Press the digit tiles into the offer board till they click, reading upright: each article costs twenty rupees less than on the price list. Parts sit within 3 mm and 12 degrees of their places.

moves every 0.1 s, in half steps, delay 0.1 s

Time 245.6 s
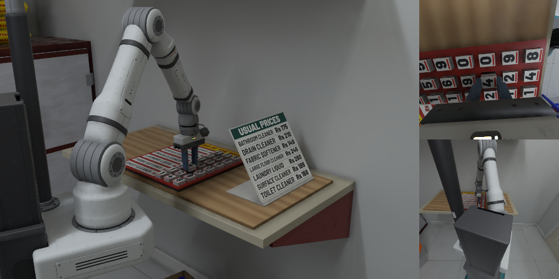C519 R479652624500600500430500429033e452522570

R500512498
R500520498
R500526498
R500528500
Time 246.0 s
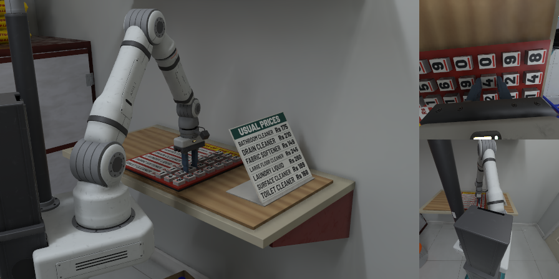C519 R479655624500600500431500428033e453524572

R500528500
R500514500
R500500500
R500496500
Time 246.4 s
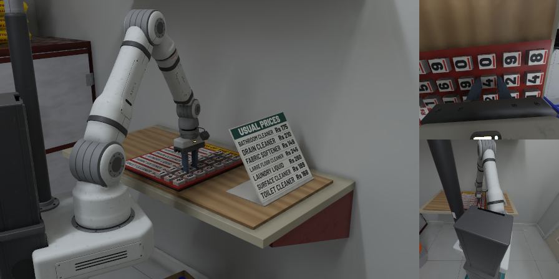C519 R479655624500600499431500428033e453524572

hold
hold
R500498500502500500510
R500498500502500500506
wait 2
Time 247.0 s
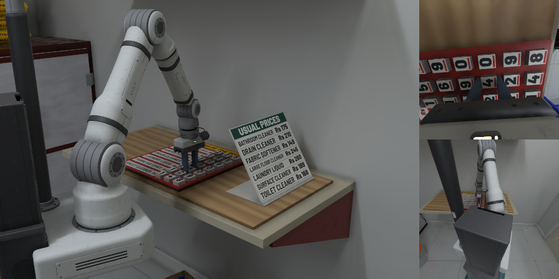C519 R479655624500600500431500428038e453524571

R500498500
R500494500
R500476500
R497456495
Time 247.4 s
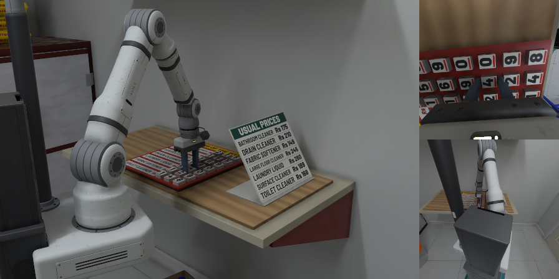C519 R479654624500600500431500428039e453523570

R481438475
R465430450500500500540
R453430433500500500540
R452436428500500500540
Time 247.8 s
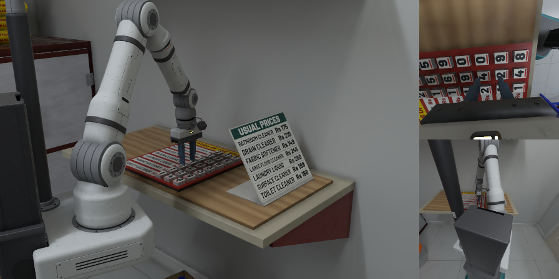C519 R474641617500600500431500428039e445513557

R464446446498500500540
R477450468498500501540
R491442487498500501540
R497434495500500500540
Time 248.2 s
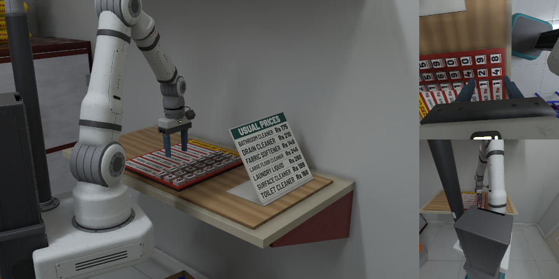C519 R467630608500600500431500428073e439507544

R499454498500500500533
R500482500
R501500502
hold
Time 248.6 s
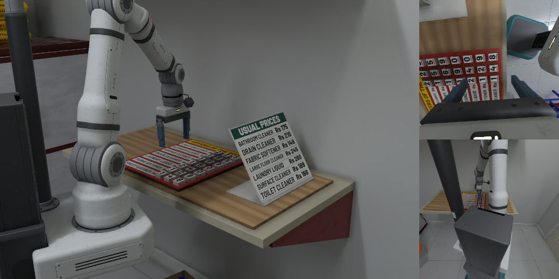C519 R467622607500600500431500428109e437506540

hold
hold
hold
hold
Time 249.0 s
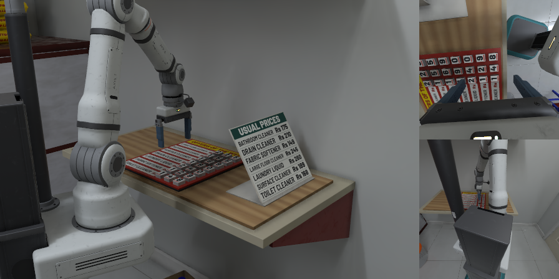C519 R467622607500600500431500428110e437506540

hold
hold
hold
hold
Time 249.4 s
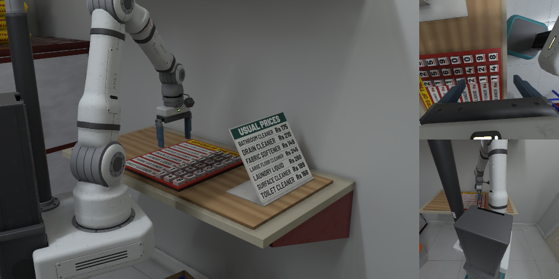C519 R467622607500600500431500428110e437506540

hold
hold
hold
hold
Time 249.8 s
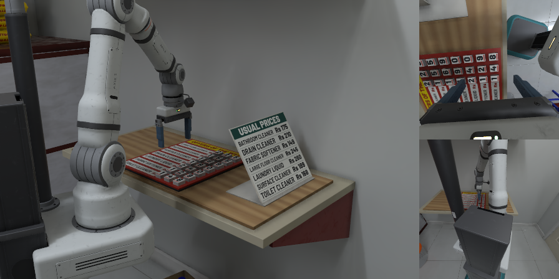C519 R467622607500600500431500428110e437506540

done
